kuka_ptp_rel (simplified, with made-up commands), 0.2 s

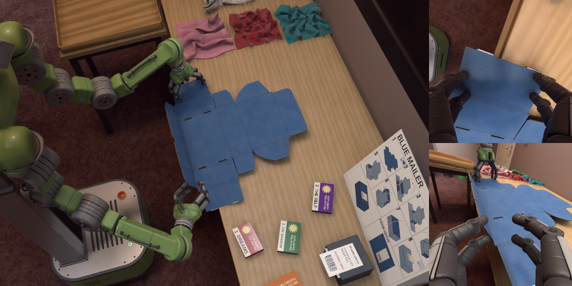R joints 36 -15 58 45 118 -127 24, 502 -215 826, 39 88 -28, 91 -32 27, 36, tips 18 -26 146, 18 26 147, -18 26 146, -18 -26 146. L joints 7 16 23 77 53 -138 -114, 580 251 779, 13 0 -99, 93 34 13, 100, tips 18 58 147, 18 -58 147, -18 -58 147, -18 58 147. Torso joints 617. Base. Camera 529 -974 2398, 5 50 -86, 97 -25 -9

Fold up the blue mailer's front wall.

R: PTP_REL {A1 -0.63, A2 -0.39, A3 3.46, A4 -1.37, A5 -2.97, A6 5.78, A7 13.82}
R: GRIP(36.3)
L: PTP_REL {A1 0.48, A2 -4.67, A3 -0.88, A4 7.47, A5 -4.19, A6 7.66, A7 -5.36}
L: GRIP(99.6)
